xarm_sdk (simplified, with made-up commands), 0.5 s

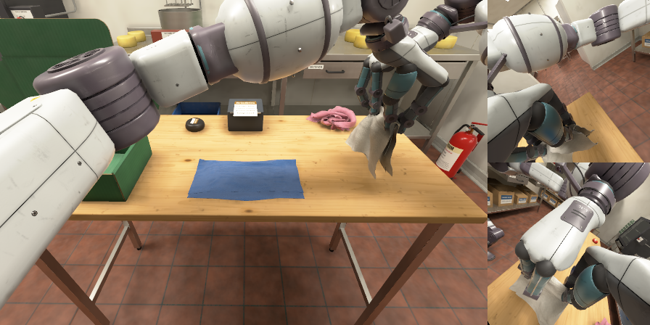R 798 -317 176, 1 1 -100, 1 100 1, 0, tips 22 45 154, 30 62 155, 5 60 153. L 711 -325 175, 1 0 -100, 0 100 0, 0, tips 18 -47 153, 30 -63 155, 5 -64 154. Base. Head 0 37. Camera 262 -1 413, 80 0 -60, 0 -100 0
right.set_servo_cartesian([797.6, -316.8, 175.6, 179.5, 0.4, 179.6])
right.set_gripper_position(0)
right.move_thumb(21.9, 45.0, 154.1)
right.move_index(29.7, 62.3, 154.8)
right.move_middle(4.8, 60.1, 153.2)
left.set_servo_cartesian([710.8, -324.9, 175.3, -179.8, 0.6, 179.8])
left.set_gripper_position(0)
left.move_thumb(17.8, -46.5, 153.5)
left.move_index(29.9, -62.9, 155.0)
left.move_middle(5.5, -63.5, 154.2)
base.move(0.0, 0.0, 0.0)
head.move(0.0, 37.2)

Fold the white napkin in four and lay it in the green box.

right.set_servo_cartesian([796.3, -280.2, 176.9, 179.6, 1.2, 178.8])
right.move_thumb(25.8, 82.4, 138.4)
right.move_index(28.3, 38.7, 144.0)
right.move_middle(6.3, 52.3, 148.9)
left.set_servo_cartesian([709.2, -288.1, 176.9, -179.7, 0.6, 179.8])
left.move_thumb(25.0, -82.7, 137.9)
left.move_index(28.2, -39.0, 144.2)
left.move_middle(6.7, -52.4, 148.6)
